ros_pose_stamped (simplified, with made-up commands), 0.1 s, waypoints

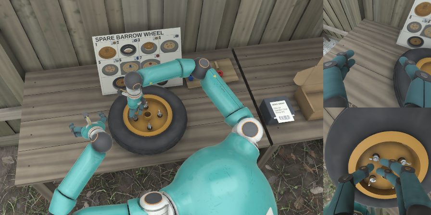R 494 20 113, 0 0 -100, 46 -89 0, 8, tips 0 -16 145, 12 15 147, -12 4 144. L 543 229 199, 81 -11 -58, -14 -99 -1, 105, tips 0 62 145, 12 -60 147, -12 -60 147. Base. Camera -115 395 1246, 42 -36 -84, -64 -77 1
right_pose: {position: {x: 0.4939, y: 0.0197, z: 0.1129}, orientation: {x: -0.971, y: -0.237, z: 0.002, w: 0.001}}
right_gripper: {position: 0.0080}
right_thumb: {thumb_x: 0.0000, thumb_y: -0.0156, thumb_z: 0.1454}
right_index: {index_x: 0.0115, index_y: 0.0146, index_z: 0.1465}
right_middle: {middle_x: -0.0115, middle_y: 0.0044, middle_z: 0.1441}
left_pose: {position: {x: 0.5435, y: 0.2289, z: 0.1992}, orientation: {x: 0.887, y: -0.066, z: 0.457, w: 0.029}}
left_gripper: {position: 0.1045}
left_thumb: {thumb_x: 0.0000, thumb_y: 0.0616, thumb_z: 0.1455}
left_index: {index_x: 0.0115, index_y: -0.0600, index_z: 0.1468}
left_middle: {middle_x: -0.0115, middle_y: -0.0601, middle_z: 0.1466}
base: {forward: 0.0000, left: 0.0000, turn_left: 0.000}

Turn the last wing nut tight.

right_pose: {position: {x: 0.4953, y: 0.0218, z: 0.1103}, orientation: {x: -0.947, y: -0.321, z: -0.002, w: 0.001}}
right_gripper: {position: 0.0083}
right_index: {index_x: 0.0115, index_y: 0.0139, index_z: 0.1467}
right_middle: {middle_x: -0.0115, middle_y: 0.0041, middle_z: 0.1439}
left_pose: {position: {x: 0.5433, y: 0.2284, z: 0.1989}, orientation: {x: 0.887, y: -0.067, z: 0.455, w: 0.031}}
left_gripper: {position: 0.1052}
left_thumb: {thumb_x: 0.0000, thumb_y: 0.0618, thumb_z: 0.1450}
left_index: {index_x: 0.0115, index_y: -0.0606, index_z: 0.1467}
left_middle: {middle_x: -0.0115, middle_y: -0.0602, middle_z: 0.1465}
base: {forward: 0.0001, left: -0.0003, turn_left: 0.000}
